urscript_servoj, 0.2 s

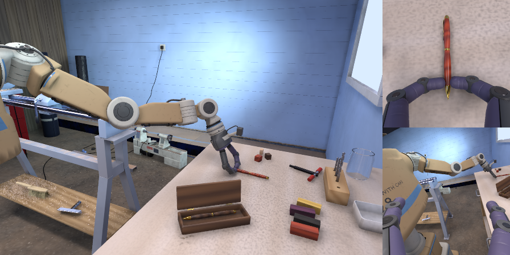R joints 46 42 -19 110 -71 43 167, 315 -107 268, -24 97 -10, 93 19 -32, 126, tips 0 -74 146, 0 74 147. L joints 54 23 44 42 -5 -74 44, 570 593 0, 53 -2 -85, -4 -100 0, 6, tips 0 13 129, 0 -9 128. Torso joints 527. Camera 728 -140 392, -39 87 -31, 91 42 2
servoj([0.8046, 0.7309, -0.3356, 1.9227, -1.2460, 0.7419, 2.9150]) # right
rq_move(0) # right
set_thumb([0.000, -0.074, 0.146]) # right
set_index([0.000, 0.074, 0.147]) # right
servoj([0.9487, 0.4080, 0.7655, 0.7309, -0.0909, -1.2927, 0.7764]) # left
rq_move(243) # left
set_thumb([0.000, 0.013, 0.129]) # left
set_index([0.000, -0.009, 0.128]) # left
set_torso([0.527])

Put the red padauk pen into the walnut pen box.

servoj([0.9462, 0.4030, 0.7657, 0.7508, -0.0909, -1.3066, 0.7785]) # left
rq_move(255) # left
set_thumb([0.000, -0.001, 0.120]) # left
set_index([0.000, 0.010, 0.116]) # left
